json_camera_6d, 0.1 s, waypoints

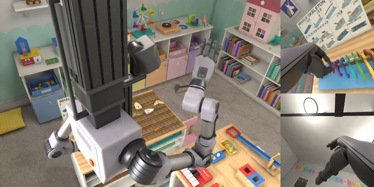R 267 -166 961, 39 -61 69, 2 -75 -67, 96, tips 15 -12 123, 26 105 124, 5 106 125, -16 106 122, -40 102 103. L -305 303 1626, -5 74 67, 68 52 -52, 1, tips 15 -34 124, 21 -55 125, 5 -45 62, -12 -43 56, -28 -40 51. Base. Camera 1388, 2 -77 -64
{"right": {"position": [0.267, -0.166, 0.961], "rotation": [-0.922, -0.269, 0.278, 0.017, -0.746, -0.666], "gripper": 0.096, "thumb": [0.015, -0.012, 0.123], "index": [0.026, 0.105, 0.124], "middle": [0.005, 0.106, 0.125], "ring": [-0.016, 0.106, 0.122], "little": [-0.040, 0.102, 0.103]}, "left": {"position": [-0.305, 0.303, 1.626], "rotation": [0.732, -0.434, 0.526, 0.680, 0.518, -0.519], "gripper": 0.001, "thumb": [0.015, -0.034, 0.124], "index": [0.021, -0.055, 0.125], "middle": [0.005, -0.045, 0.062], "ring": [-0.012, -0.043, 0.056], "little": [-0.028, -0.040, 0.051]}, "base": [0.000, 0.000, 0.000]}

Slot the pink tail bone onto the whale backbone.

{"right": {"position": [0.267, -0.166, 0.961], "rotation": [-0.923, -0.273, 0.272, 0.027, -0.750, -0.661], "gripper": 0.096, "thumb": [0.015, -0.012, 0.123], "index": [0.026, 0.105, 0.124], "middle": [0.005, 0.106, 0.125], "ring": [-0.016, 0.106, 0.122], "little": [-0.040, 0.102, 0.103]}, "left": {"position": [-0.306, 0.304, 1.627], "rotation": [0.732, -0.434, 0.525, 0.680, 0.518, -0.519], "gripper": 0.000, "thumb": [0.016, -0.035, 0.123], "index": [0.021, -0.054, 0.125], "middle": [0.005, -0.045, 0.063], "ring": [-0.012, -0.043, 0.056], "little": [-0.027, -0.039, 0.052]}, "base": [0.000, 0.000, 0.000]}
